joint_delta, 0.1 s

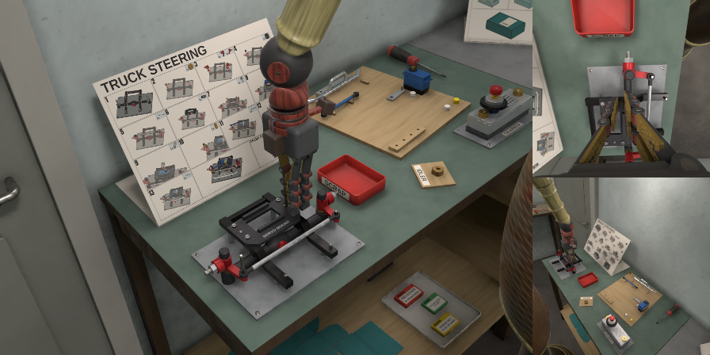R joints -38 26 41 88 0 25 -58, 453 333 960, -1 0 -100, -99 -10 1, 13. Torso joints 415. Base. Camera -200 773 1621, 68 -40 -61, -55 -83 -7

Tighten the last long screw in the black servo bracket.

R500505498494496504219500 B500500500
